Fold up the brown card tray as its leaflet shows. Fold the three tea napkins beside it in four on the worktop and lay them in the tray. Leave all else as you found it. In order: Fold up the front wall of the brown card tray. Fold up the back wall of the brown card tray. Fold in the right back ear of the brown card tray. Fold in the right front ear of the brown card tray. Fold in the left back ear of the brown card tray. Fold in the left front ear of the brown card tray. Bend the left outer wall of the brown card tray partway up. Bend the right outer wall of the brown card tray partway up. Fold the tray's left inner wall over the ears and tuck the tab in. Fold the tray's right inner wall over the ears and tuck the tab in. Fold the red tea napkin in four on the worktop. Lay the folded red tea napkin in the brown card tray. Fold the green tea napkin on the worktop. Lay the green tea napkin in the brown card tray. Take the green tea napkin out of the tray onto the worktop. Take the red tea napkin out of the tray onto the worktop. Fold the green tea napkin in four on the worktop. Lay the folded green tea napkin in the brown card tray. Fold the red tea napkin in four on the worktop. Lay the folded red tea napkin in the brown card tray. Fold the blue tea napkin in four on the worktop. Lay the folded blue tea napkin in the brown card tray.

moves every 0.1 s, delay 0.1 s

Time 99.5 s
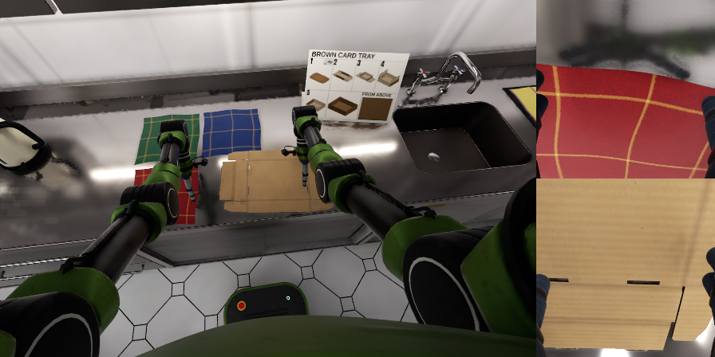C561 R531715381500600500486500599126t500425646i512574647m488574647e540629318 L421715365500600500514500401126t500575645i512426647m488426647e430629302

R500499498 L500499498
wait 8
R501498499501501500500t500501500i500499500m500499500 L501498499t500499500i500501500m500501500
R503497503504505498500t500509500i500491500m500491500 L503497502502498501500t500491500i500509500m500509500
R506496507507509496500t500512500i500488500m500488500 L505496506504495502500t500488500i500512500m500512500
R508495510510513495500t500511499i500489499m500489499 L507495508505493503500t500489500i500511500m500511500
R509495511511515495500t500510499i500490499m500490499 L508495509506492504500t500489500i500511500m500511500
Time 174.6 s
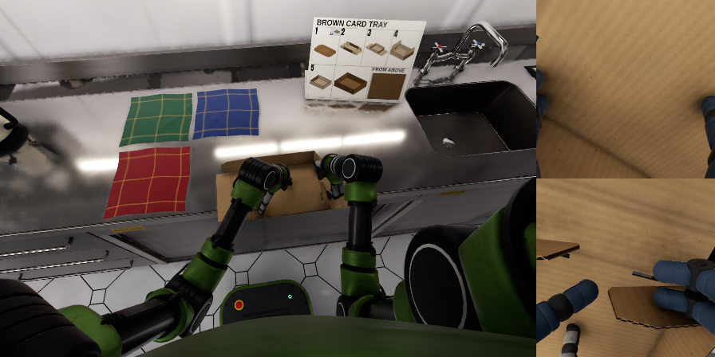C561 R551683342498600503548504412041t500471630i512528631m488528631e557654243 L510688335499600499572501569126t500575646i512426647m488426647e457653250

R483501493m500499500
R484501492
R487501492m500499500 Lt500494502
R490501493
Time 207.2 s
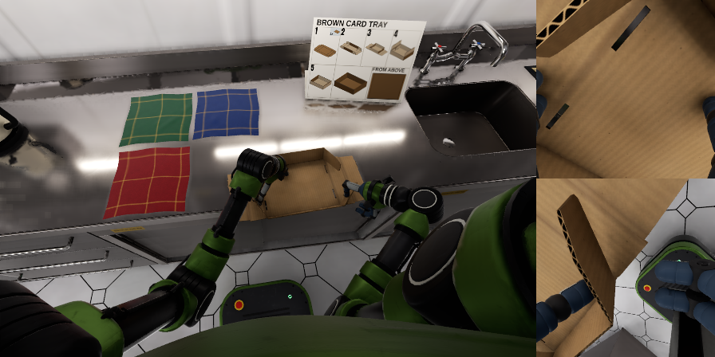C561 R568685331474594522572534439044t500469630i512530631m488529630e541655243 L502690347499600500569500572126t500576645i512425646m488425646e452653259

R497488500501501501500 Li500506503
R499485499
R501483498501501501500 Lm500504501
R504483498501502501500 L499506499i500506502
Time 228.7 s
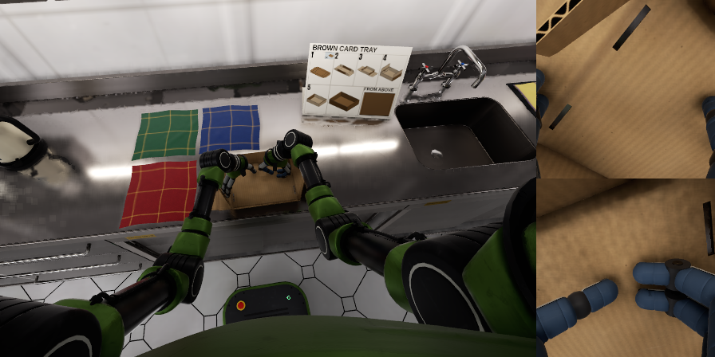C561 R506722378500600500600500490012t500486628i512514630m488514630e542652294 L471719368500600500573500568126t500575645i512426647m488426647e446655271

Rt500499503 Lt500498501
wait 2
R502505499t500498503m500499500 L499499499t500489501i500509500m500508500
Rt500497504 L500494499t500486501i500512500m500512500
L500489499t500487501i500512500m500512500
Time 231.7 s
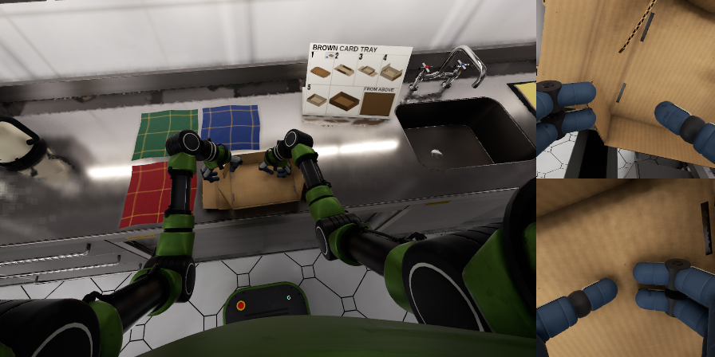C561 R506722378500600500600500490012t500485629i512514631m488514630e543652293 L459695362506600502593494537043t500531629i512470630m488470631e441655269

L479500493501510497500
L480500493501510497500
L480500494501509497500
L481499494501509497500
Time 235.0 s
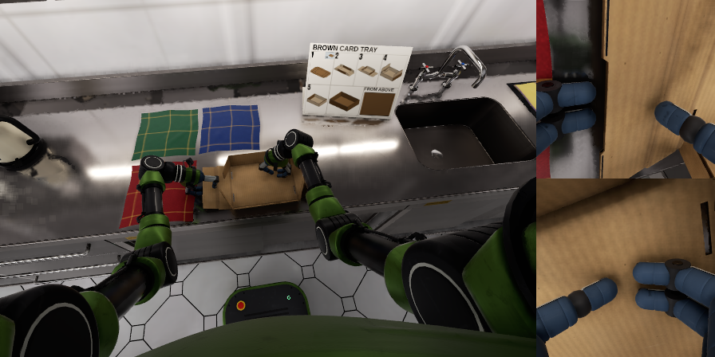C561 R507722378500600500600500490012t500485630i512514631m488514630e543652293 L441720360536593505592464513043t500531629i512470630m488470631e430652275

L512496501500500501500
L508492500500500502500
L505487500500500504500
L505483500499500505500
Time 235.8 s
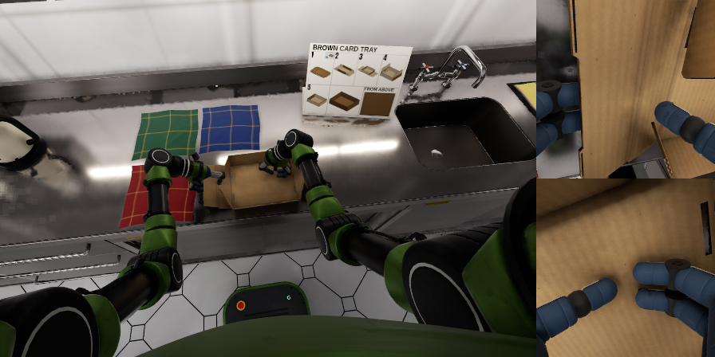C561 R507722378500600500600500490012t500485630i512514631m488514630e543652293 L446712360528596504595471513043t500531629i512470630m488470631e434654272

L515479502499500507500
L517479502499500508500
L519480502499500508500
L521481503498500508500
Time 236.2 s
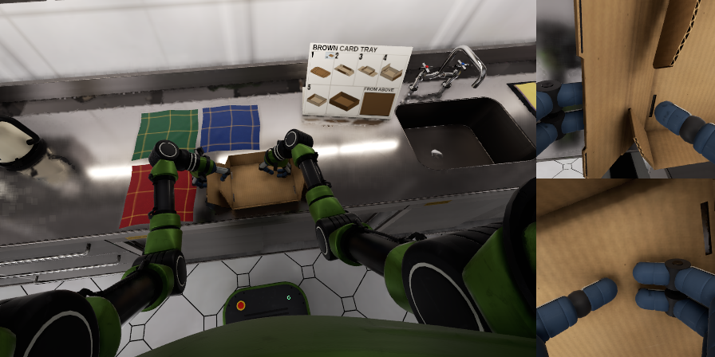C561 R507722378500600500600500490012t500485629i512514631m488514630e543652293 L450706361520598503597479514044t500531629i512470631m488470631e436654272

L522483503498500508500
L523485504499500507500
L523487503499500507500
L522490503499500507500
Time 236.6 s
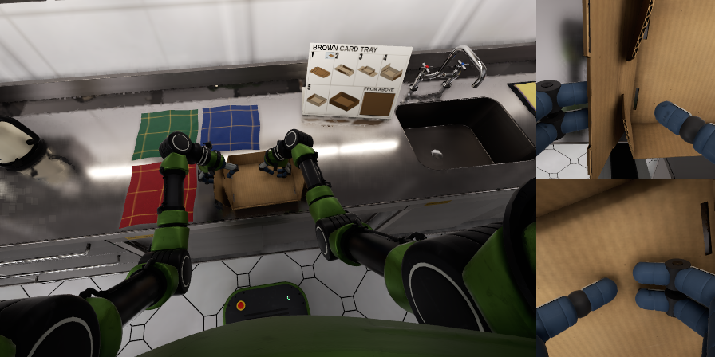C561 R507722378500600500600500490012t500485629i512514631m488514630e543652293 L457701362512599502598488514044t500531629i512470631m488470631e439654273

L521491503499500506500i500501500
L521493503499500506500m500501499
L519495503499500505500
L517496502500500505500
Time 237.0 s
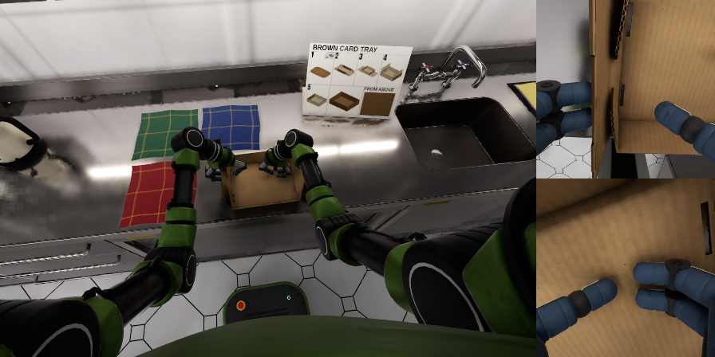C561 R506722378500600500600500490012t500485629i512514631m488514630e543652293 L463698363505600500599495514044t500531629i512469631m488469631e442654274

L514498502500500504500
L512499501500500503500
L509499501i500502499
Lm500502500
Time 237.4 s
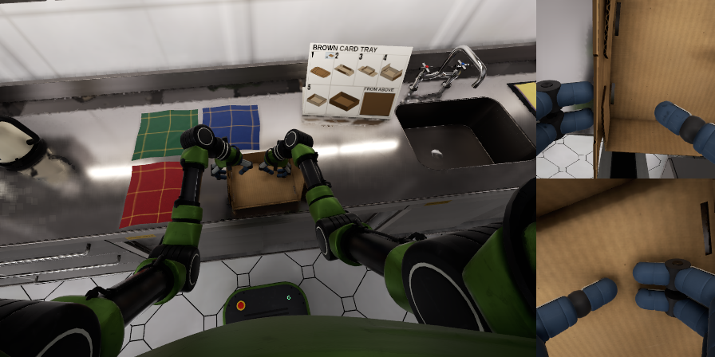C561 R506722378500600500600500490012t500485630i512514631m488514630e543652293 L467698363501600500599499514044t500531629i512469631m488469630e444653275

L503500500
L502500500
hold
hold
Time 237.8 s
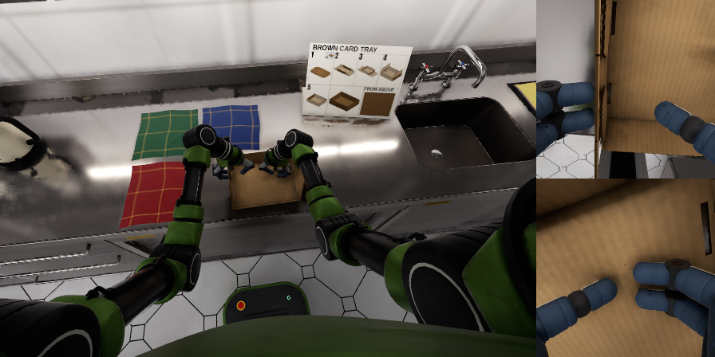C561 R506722378500600500600500490012t500485630i512514631m488514630e543652293 L468698363501600500599499514043t500531629i512470630m488470631e444653275

Li500501500
hold
Lt500496500m500501500
L499499500t500495500i500500501m500501500
L498499499t500495500i500499500m500501500
L496498499t500495500m500500499
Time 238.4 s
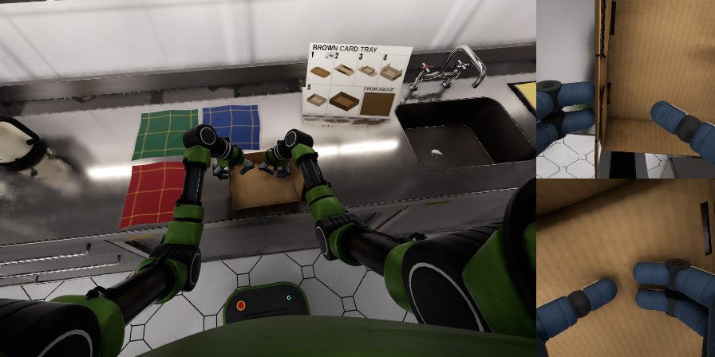C561 R506722378500600500600500490012t500485630i512514631m488514630e543652293 L468698363501600500599499514040t500527629i512470631m488470631e444653276

L496498499t500495500m500500499
L496498499t500495500m500501500
L496498499t500495500m500500501
L496497499t500495500m500500501
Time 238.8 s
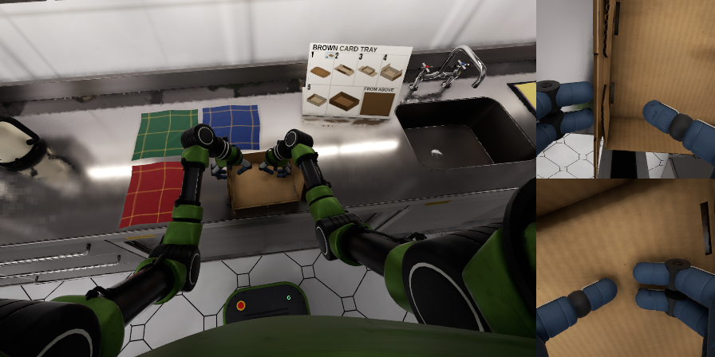C561 R506722378500600500600500490012t500485630i512514631m488514630e543652293 L467697363501600500599499514035t500521629i512469631m488469631e444653275

L496497499t500495500m500500499
L496497500t500495500m500499500
L496498500t500495500
L496498499t500495500
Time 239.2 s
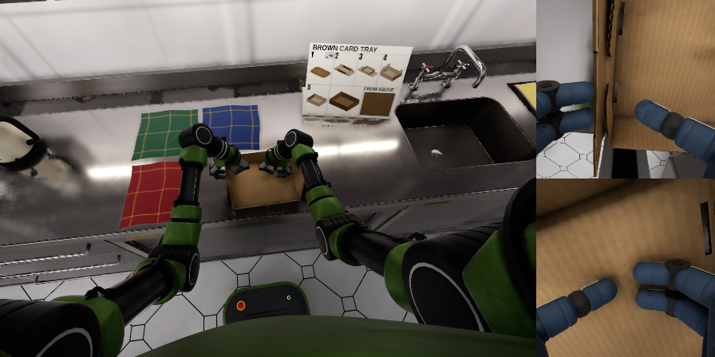C561 R506722378500600500600500490012t500485630i512514631m488514630e543652293 L466696363501600500599499514029t500515629i512469631m488468631e444653275

L496498499t500495500
L496498499t500495500
L496499499t500495500
L496499499t500500499
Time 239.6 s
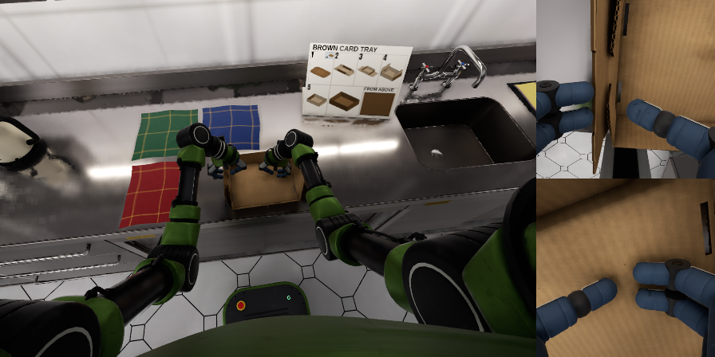C561 R506722378500600500600500490012t500485630i512514631m488514630e543652293 L464696363501600500599499514023t500509629i512469631m488468631e443653275

Lt500498498i500503499m500503499
Lt500499498
Lt500498499i500503500m500503499
Li500503500
Lt500499500m500502499
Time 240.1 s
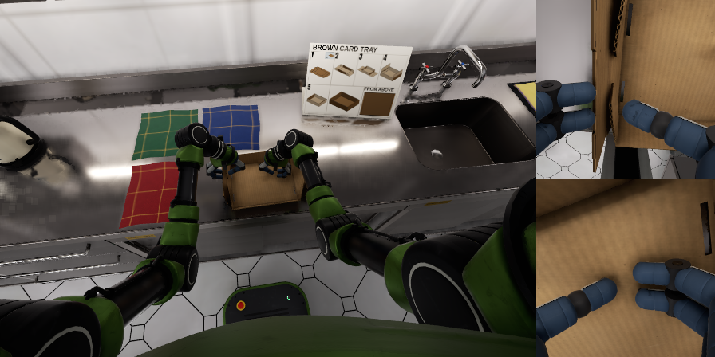C561 R506722378500600500600500490012t500485630i512514631m488514630e543652293 L463696363501600500599499514019t500507628i512470630m488470631e443653275

Lt500499500
Lt500499500i500503500m500502500
Lt500499500
Lt500499500
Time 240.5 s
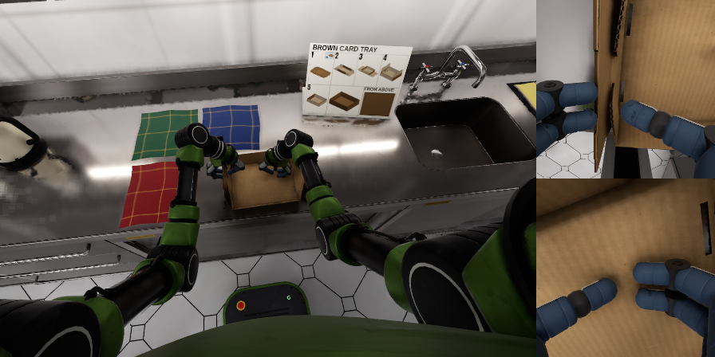C561 R506722378500600500600500490012t500485630i512514631m488514630e543652293 L463695363501600500599499514017t500505627i512472630m488472630e443653275

L500501500t500499500m500501500
Lt500499500i500502500m500501500
Lt500499500
R500505499499501500500 Lt500499500i500502500m500501500
R500505499498502500500 Lt500499500i500502500m500501500
R500505499497504501500 Lt500499500i500502500m500501500
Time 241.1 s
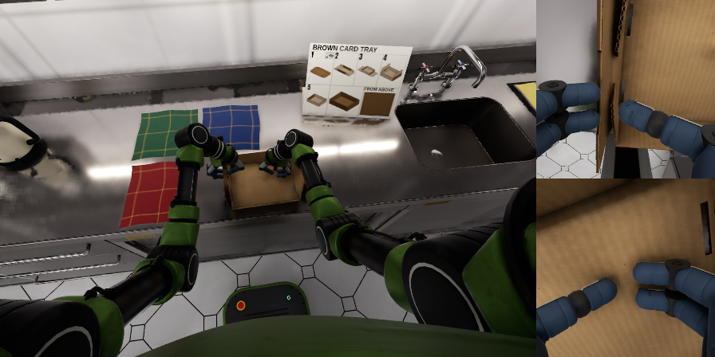C561 R506722378500600500600500490012t500485630i512514631m488514630e543652293 L463696363500600500599500514013t500504627i512473630m488473630e443653275

R501505498496507502500 Lt500499500i500502500m500501500
R501505498494509504500 Lt500499500i500502500m500501500
R501505498492511505500 Lt500499500i500502500m500501500
R501506498491512506500t500494504 Li500502500m500501500
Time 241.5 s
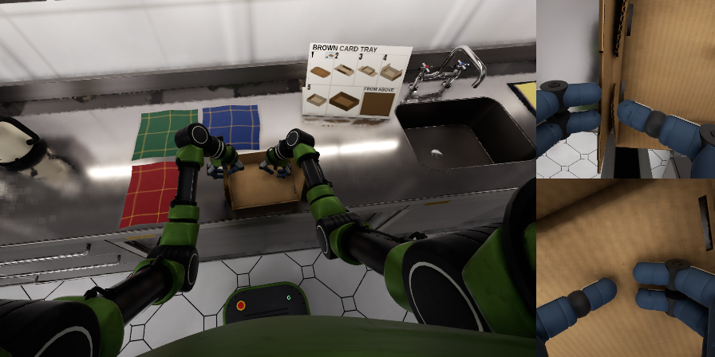C561 R506722378496600496599503483013t500484630i512514631m488514630e543652294 L463696363500600500599500514011t500502627i512474630m488474630e443653275

R501506498492512507500 Lt500499500i500502500m500501500
R501506498493512506500 Li500502500m500501500
R501505497494510505500t500496503 Lt500499500i500502500m500501500
R501505497495507503500 Li500502500m500501500
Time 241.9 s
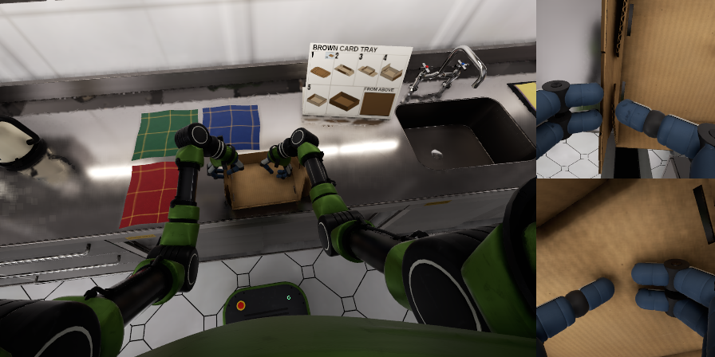C561 R506722378488599490595509471014t500482631i512513629m488514630e544651295 L463696363500600500599500514009t500501627i512476630m488475630e443653275

Rt500498502i500502502 Lt500499500i500502500m500501500
R501505497498502501500 Li500502500m500501500
Rt500499502i500503503 Lt500499500m500501500
Rt500500501 Li500502500m500501500
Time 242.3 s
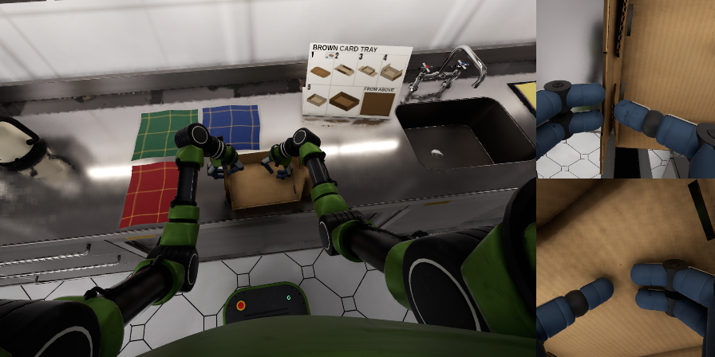C561 R506722378485598488594510466014t500482631i512512629m488514630e545651295 L463696363500600500599500514007t500500627i512477630m488476630e443653275

Ri500504503 Lm500501500
Rt500501500 Lt500499500i500502500m500501500
Ri500505504 Lm500501500
Lm500501500
Rt500502499 Lt500499500i500502500m500501500
Ri500506504 L505500500499500502500m500501500
Rt500503499i500506505 L512499501499500506500m500501500
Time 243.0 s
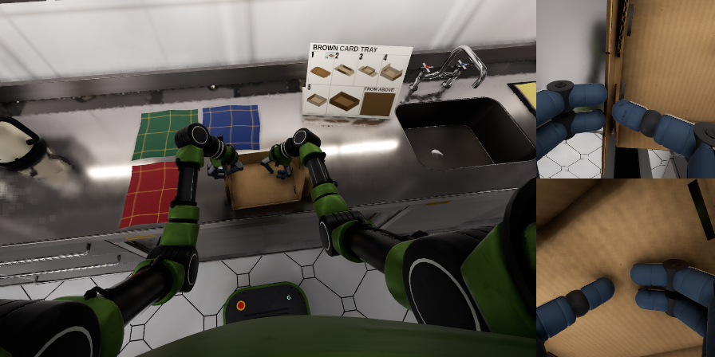C561 R506722378485598488593510466013t500483631i512512629m488514630e545651295 L463696363501600500599499514004t500499627i512478629m488478630e443653275

Ri500507505 L518500502499500509500i500502500m500501500
R500506497i500508506 L520501502499500511500t500499500m500501500
L520503502498500512500
Rt500500499 L520504503498500513500i500502500m500501500
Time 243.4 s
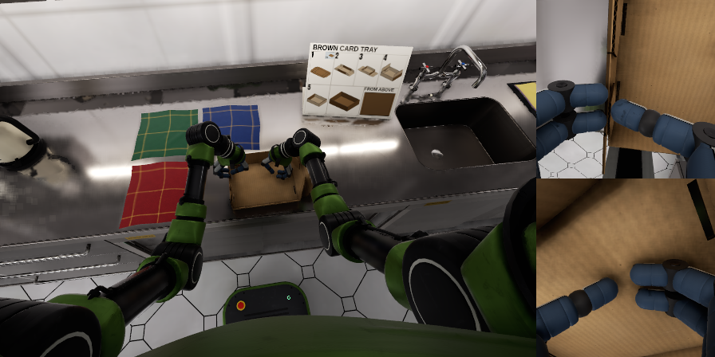C561 R506722377485598488593510466011t500486630i512512629m488514630e545651295 L468696363491600499599509514002t500498627i512479630m488479630e446653276

Rt500499500i500509507 L518506503498500513500
Rt500499500 L517507502498500513500t500499499i500503499m500502499
Ri500510507 L515507502498500512500i500504499
Ri500510508 L513508501499500511500t500498499m500503499
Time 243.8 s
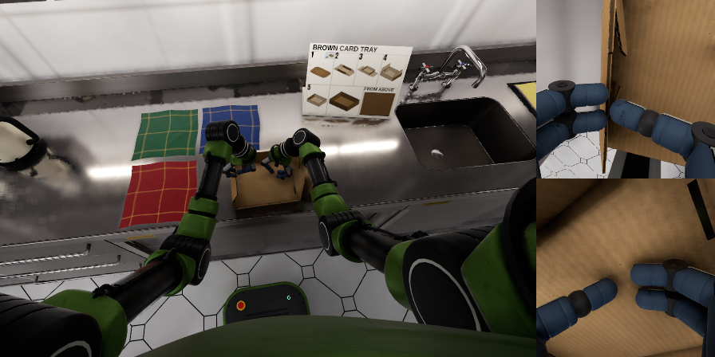C561 R506722378485598488593510466011t500485630i512512629m488514630e545651295 L473698364478597496596523514001t500497627i512479630m488479629e450651279

Ri500511508 L512509501499500510500t500498499i500504499
R501506497 L510510501499500510500t500498499i500504499
R501506497i500511508 L509511501499500508500i500504499m500503500
L508511501499500506500t500499499
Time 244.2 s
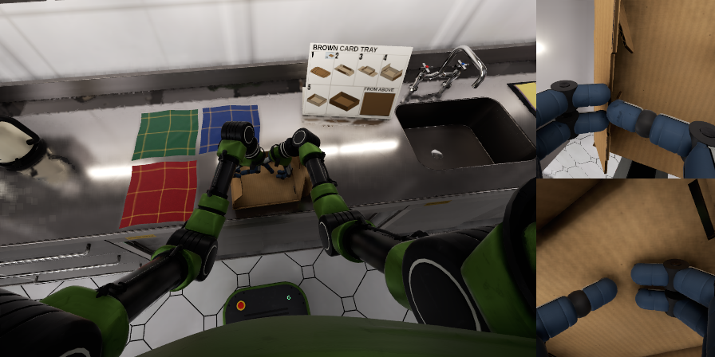C561 R506722378485598488593510466012t500485630i512513629m488514630e545651295 L476700364467594495593534514000t500495626i512481630m488481629e454649282

Ri500512508 L507511501i500504499m500503500
Ri500512509 L506510501500500502500t500501501i500502500m500501500
R501505497i500513509 L504508500t500503503i500500501m500498501
Lt500503502m500498501
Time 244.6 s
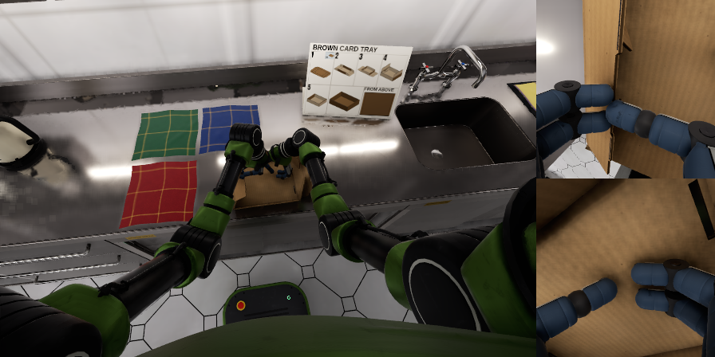C561 R506721378485598488593510466012t500485630i512513630m488514630e545651295 L478703365463593494592538514000t500495626i512483629m488483629e456648283

hold
Ri500513508
hold
Ri500514508
hold
L499500499
L497499499499500499500
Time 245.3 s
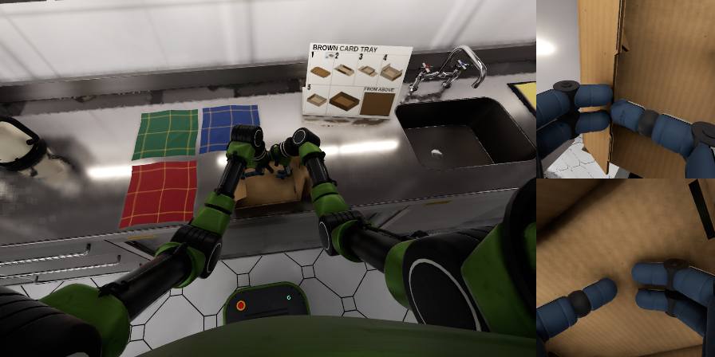C561 R506721378485598488594510466012t500485630i512513631m488514630e545651295 L479704365462592495591538514000t500498627i512482629m488481630e456648284

L494497499
Ri500515507 L490497498
L488497497
L486498497
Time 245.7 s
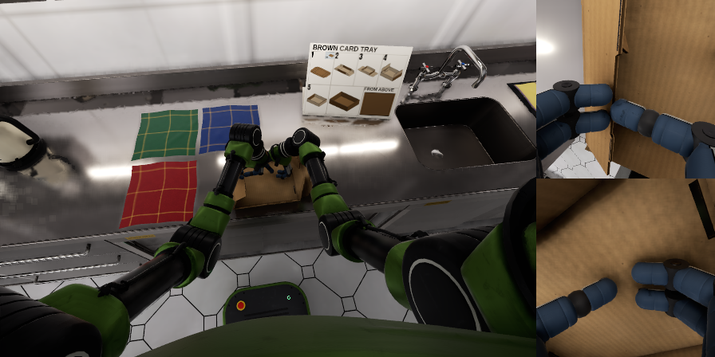C561 R506721378485598488594510466012t500485630i512513631m488514630e545651295 L477703365463593494592538514000t500498627i512482629m488481630e456648283

L486499497
L487501497
Ri500515507 L491503498
L495506498i500501500
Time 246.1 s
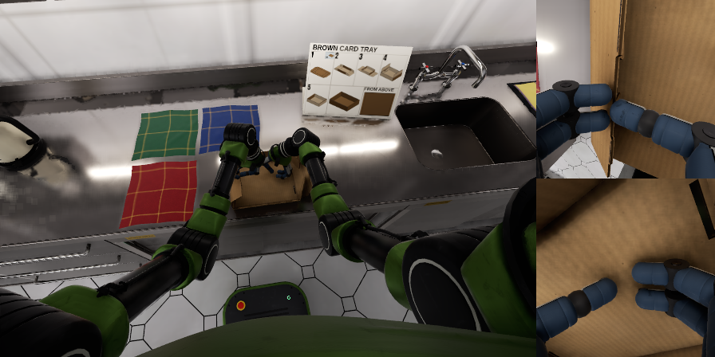C561 R506721378485598488594510466012t500485630i512513631m488514630e545651295 L474702364463593494592537513000t500497627i512482630m488481630e454649282

L499510499
L503513499
Ri500516507 L505515500
L506516500
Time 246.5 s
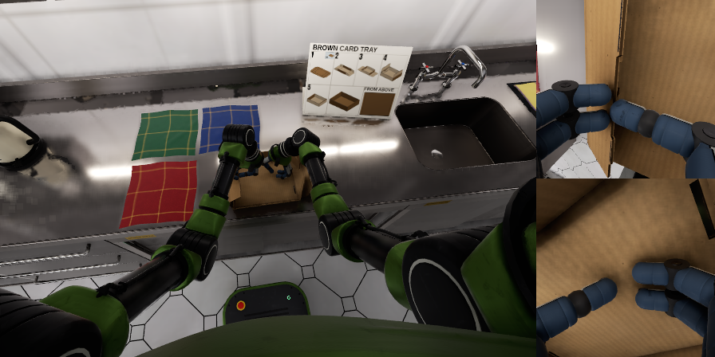C561 R506721378485598488594510466012t500485630i512513631m488514630e545651295 L473704364463593494592538514000t500498627i512481629m488481630e454649282

L506515500
L505514500
L503511499i500500501
L501508499
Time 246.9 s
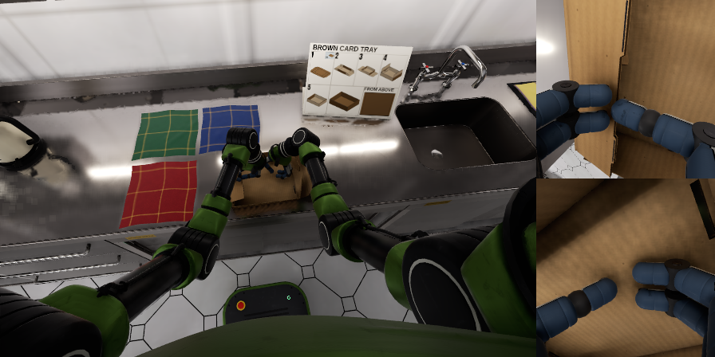C561 R506721378485598488594510466012t500485630i512514631m488514630e545651295 L475708365463593494592538513000t500498628i512482629m488481629e455649283

hold
hold
hold
hold
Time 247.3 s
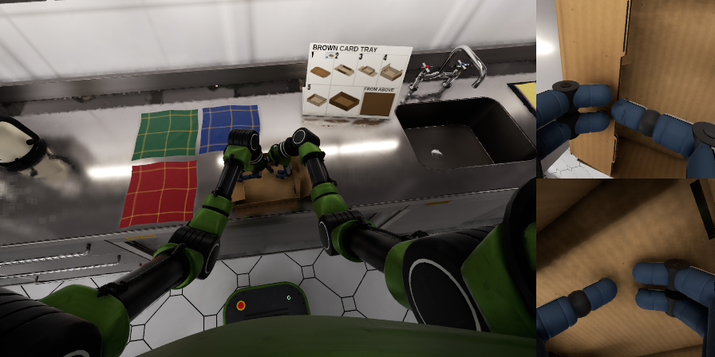C561 R506721378485598488594510466012t500485630i512514631m488514630e545651295 L476709365463593494592538513000t500499628i512482629m488481629e455648283

Ri500516507 L498505498500501499500
L497507498
L496508498
L496508498
L496507498
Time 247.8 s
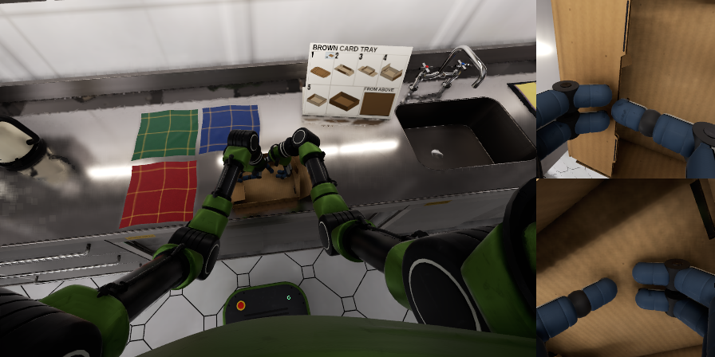C561 R506721378485598488594510466012t500485630i512514630m488514630e545651295 L476710365463593495592537513000t500499628i512482629m488481629e455649283

L497507498
Ri500516507 L497507498
L498507498
L497508498
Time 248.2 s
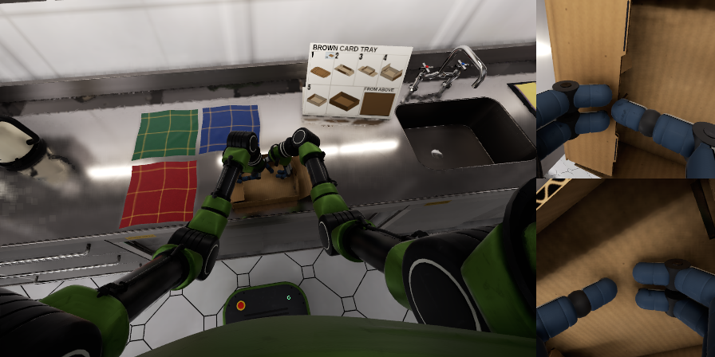C561 R506721378485598488594510466012t500485630i512514631m488514630e545651295 L475711364463593495592537513000t500499628i512482629m488481629e455649282

L497508498i500500501
L497508498
L497509498
hold
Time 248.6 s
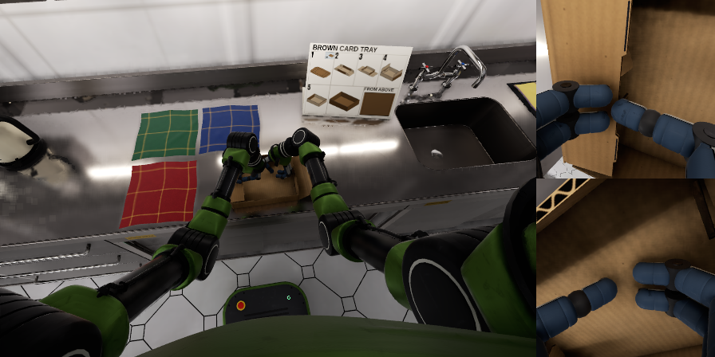C561 R506721378485598488594510466012t500485630i512514630m488514630e545651295 L475712365463593495592537513000t500498627i512482628m488481628e455649283

R502507497i500516507 L500500500500500500500
L499499499
hold
L499500499
